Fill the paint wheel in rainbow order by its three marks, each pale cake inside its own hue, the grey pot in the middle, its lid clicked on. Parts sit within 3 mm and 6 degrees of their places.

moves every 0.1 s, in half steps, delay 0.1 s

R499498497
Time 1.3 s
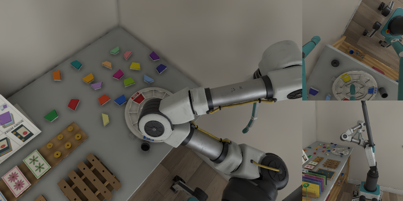C562 R593662331500600500435500424175t500404700i583548700m417548700e517632304

R499492497t500506500i495497500m505497500
R499482497t500512500i490494500m510494500
R502478497t500512500i490494500m510494500e502486497
Rt500511500i491495500m509495500
Rt500511500i490495500m510495500
Rt500511500i491495500m509495500
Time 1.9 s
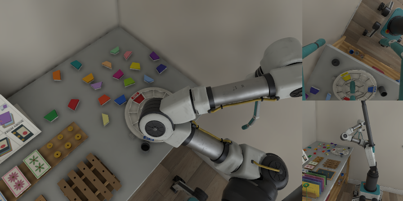C562 R593659331500600500435500424147t500420700i570540700m430540700e518629303

Rt500511500i491495500m509495500
Rt500511500i491494500m509494500
Rt500511500i491494500m509494500
Rt500511500i490494500m510494500
R500496496t500511500i490495500m510495500
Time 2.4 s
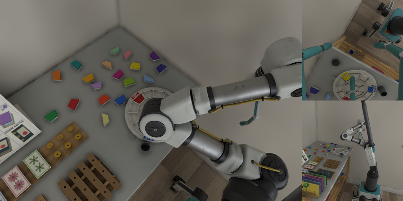C562 R593659331500600500435500424115t500437700i556532700m444532700e518629303

Rt500511500i490495500m510495500
Rt500512500i490494500m510494500
R500496496t500512500i490494500m510494500
Rt500512500i490494500m510494500
Rt500505500i490494500m510494500
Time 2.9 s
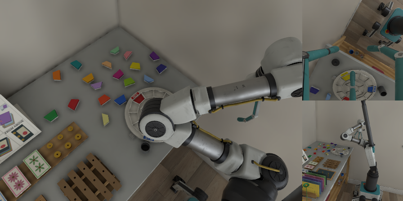C562 R593659331500600500435500424074t500458700i539522700m461522700e518629303

Rt500505500i495497500m505497500
Rt500502500
R500496496t500509498i492496498m508496498
R503486495502500501500t500501500i498499500m502499500e504494497
R504466493t500499500e511472485
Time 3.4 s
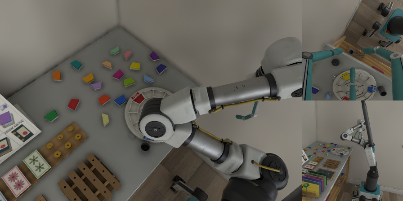C562 R593659331500600500435500424051t500468699i528516699m472516699e518628303

R511440488504500505500e519442478
R521420479507500508500e527420476
R524414477509500509500e532410476
R525416475509500509500i501500500m499500500e533410477
R524420477507500508500e531416478
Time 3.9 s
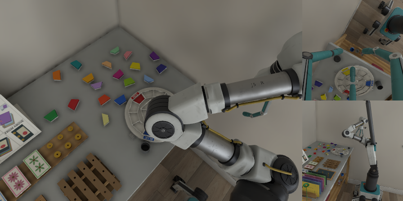C562 R596647329496600503435500424056t500465699i529517700m471517700e522615299

R521428479507500508500e526424478
R515444485e521440479
Re510468487
hold
R499498497
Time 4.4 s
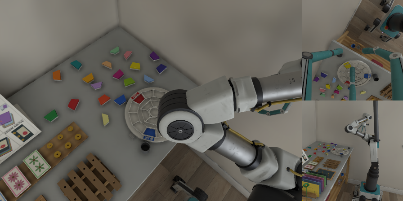C562 R599633325491599507435500424056t500465699i530517700m470517700e527600293

hold
hold
hold
hold
B501500503
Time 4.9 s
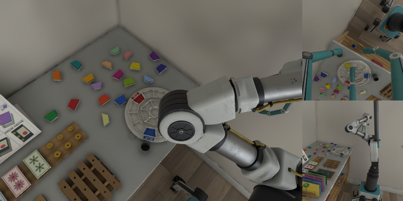C562 R599633325491599507435500424056t500465699i530517700m470517700e527599293

B502501509
B504501519
B506502529
B509503539
B511504548
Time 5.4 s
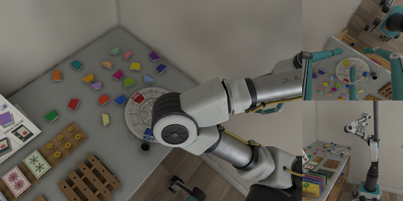C562 R591634326491599507440500420056t500465699i530517700m470517700e519599288

B512504556
B514504563
B515505569
B516506575
B517506579
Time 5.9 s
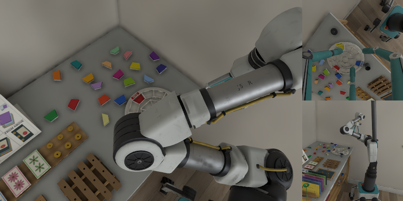C562 R559634325490599504459500409056t500465699i530517700m470517700e496600271

B518506582
B519507584
B519507585
B518507584
B517506582
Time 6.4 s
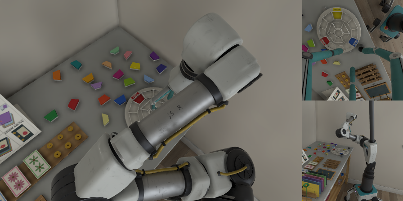C562 R517633312489599501487500401056t500465699i530517700m470517700e474599241

B517506579
B517506575
B516505570
B514505564
B512504557
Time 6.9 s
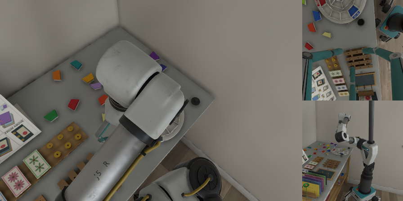C562 R488633292489599498512500401056t500465699i530517700m470517700e464599217

B510504549
B509503540
B507502530
B504501521
B502500511
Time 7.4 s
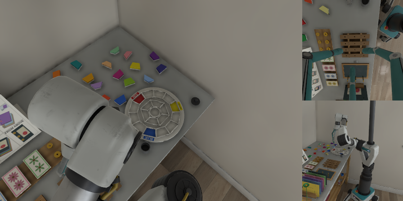C562 R470633274489599497530500404056t500465699i530517700m470517700e459599195

hold
hold
hold
hold
hold
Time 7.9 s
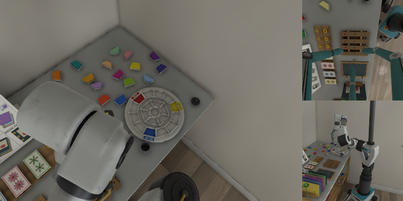C562 R469633273489599496531500405056t500465699i530517700m470517700e459599195

hold
R505502503501502498500
R511508513499506493500e494498506
R519520527502514485500e495496513
R530532544503520474500e494490515
R540542559505526466500e488488521
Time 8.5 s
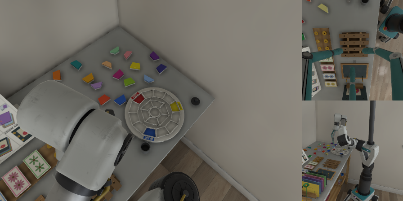C562 R471636276494600497526498403056t500465699i530517700m470517700e459598196

R547552572509530459500e488484525
R554558583515530453500e486482529
R560564590519530449500e489482528
R557566596526526446500e490478531
R549568601532520447500e492476530
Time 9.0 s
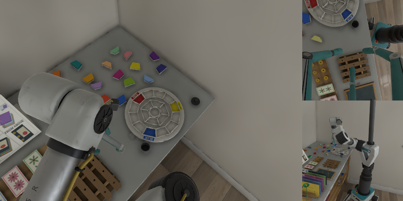C562 R484648293526596502505501400056t500465699i530517700m470517700e457593202

R538570604538512452500e492476535
R520572603541502459500e492478535
R500574598544494467500e494478531
R480578590543486476500e497476530
R462580577540482486500e497478526
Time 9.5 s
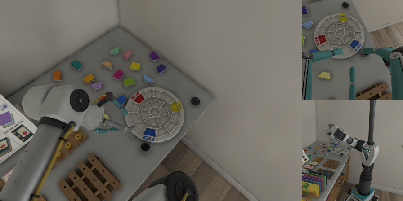C562 R491660314555581520502523403056t500465699i530517700m470517700e456589208

R444582560536476497500e499480527
R434580545529474505500e501478523
R431574530524474511500e501480523
R433566518520478513500e501482519
R439556507515480515500e500486521
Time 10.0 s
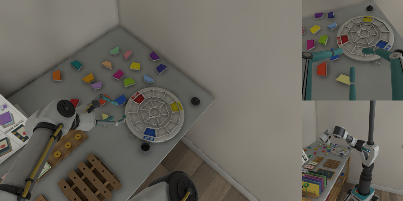C562 R478678329552570549518547414056t500465699i530517700m470517700e456584214

R452542501509486512500e498490515
R467526498506490510500
hold
hold
R501498498
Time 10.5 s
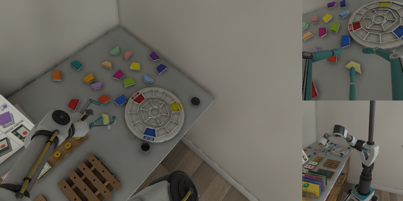C562 R469686330543570558522554419056t500465699i530517700m470517700e456582215

hold
hold
R502496501
R500494504502498501500
R494490515506494501500e496500507
R484484528512488502500e496500507
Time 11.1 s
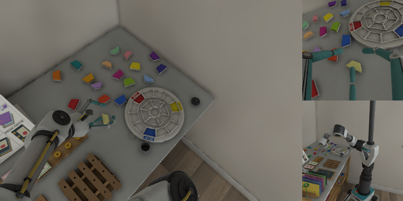C562 R469686331542570558522554419056t500465699i530517700m470517700e456582215

R474478543519482504500e495500509
R461470554522476505500e493502512
R447464562527470508500e493502512
R429458566531462510500e493500512
R409456564531454515500e492502514
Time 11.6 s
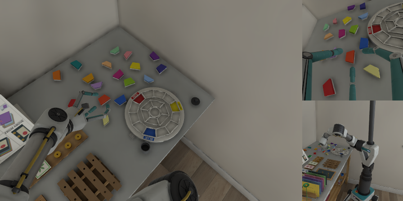C562 R460680342530561573532566432056t500465699i530517700m470517700e456581217

R387456554529446518500e493500512
R370458540524438523500
R354464519518432526500
R343472495508426527500e493500517
R339482465498422529500e493498521
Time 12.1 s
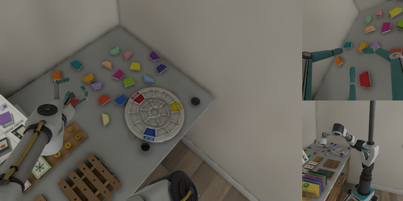C562 R428671353482547586543582464056t500465699i530517700m470517700e456580220

R342496435485418526500e491498520
R358512409476416519500e485508523
R392536403471416502500e470526525
R432560409469420485500e456546530
R469572428468428471500e445562541
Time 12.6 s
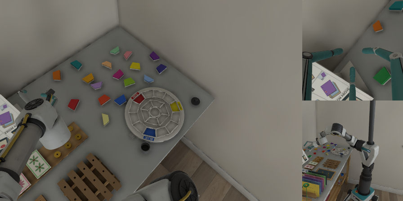C562 R396675335435555553553582479056t500465699i530517700m470517700e452583223

R495564463466438463500e438570557
R512544502466448458500m498501500e434578578
R532526536467462452500m497501500e437582588
R558514555471474445500e444584592
R581504561475484438500e454580587
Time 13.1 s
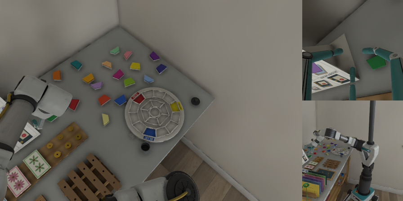C562 R399687332445582513581557486057t500465699i530517700m469518700e440598237

R596490558480494436500m501500500e464574581
R602482555484502438500m501500500e472568571
R598476546488506443500e477564565
R586472539492510449500e483554559
R573468529494510458500e489542549
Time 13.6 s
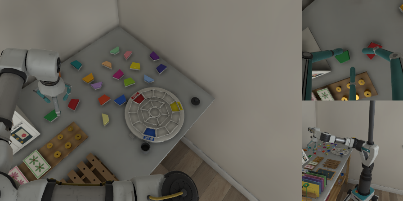C562 R421686342484599501597516481057t500465699i530517700m470518700e434611251

R556472522497510469500e493532537
R536480513498506478500
hold
R509494500
hold
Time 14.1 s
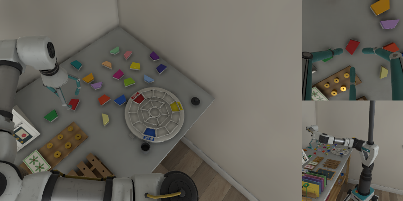C562 R430683346500600500597500477057t500465699i530517700m470518700e434614255

hold
hold
R503508502
R504518505
R507536508
R506548510502502501500
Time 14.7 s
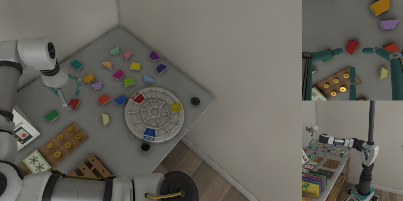C562 R430684346500600500597500477057t500465699i530517700m470518700e433615256

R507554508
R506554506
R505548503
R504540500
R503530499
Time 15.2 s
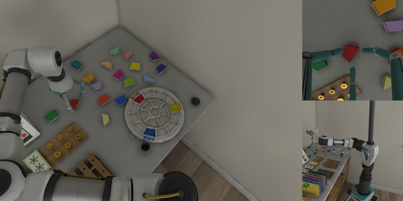C562 R431696348500600501597500476057t500465699i530517700m470518700e432622257

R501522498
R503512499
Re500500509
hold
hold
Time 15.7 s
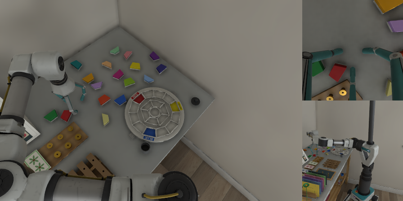C562 R431700348500600501597500476057t500465699i530517700m470518700e432623257

hold
R501480498
R500460496497500501500
R495434484
R492422466498498499500
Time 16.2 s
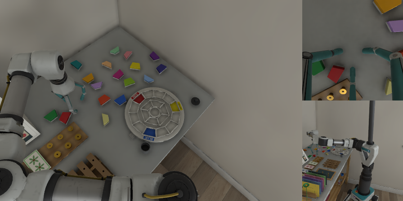C562 R431698348500600500597500476057t500465699i530517700m470518700e432622257

R481436439
R475468417500496500500
R476506420e501510432
R482532437e500520450
R490540465e499522472
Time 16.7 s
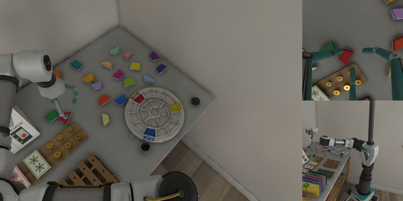C562 R426689334500600500597500478057t500465699i530517700m470518700e433619244

R495534484
R500520496
hold
hold
hold
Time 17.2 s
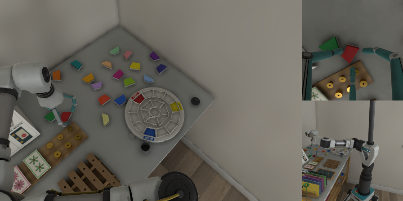C562 R425695331500600499597500478057t500465699i530517700m470518700e433621242

hold
R502508497502498501500t500502499i496498499m503498499
R502516497t500507499i491495498m509495498
R502522497t500502500i497499500m502498500
R502520497t500499501i503502501m498501501
R503512499i505503501
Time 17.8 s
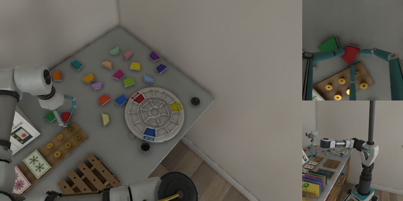C562 R425697331500600500598500479044t500470699i524514698m476514698e433623241

Rt500498500
Rt500499500
hold
hold
Rt500505500i495497500m505497500
hold
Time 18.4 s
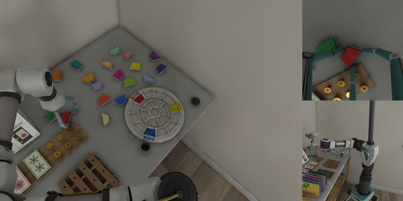C562 R425699331499600500598501479051t500468699i528516700m473516699e433624241

Rt500505500i495497500
Rt500505500i495497500m505497500
Ri495497500
Rt500505500i495496500m504496500
Rt500506499i495494499m505495499
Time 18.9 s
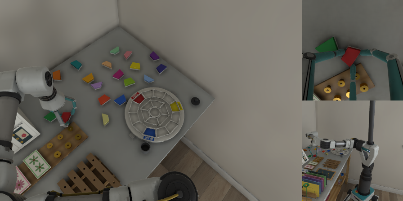C562 R425699331499600500598501479041t500471700i522514700m478514700e433624241

Rt500507499i496493498m505494499
Rt500509498i497492498m504493498
Rm503493498
hold
hold
R503482499501498498500
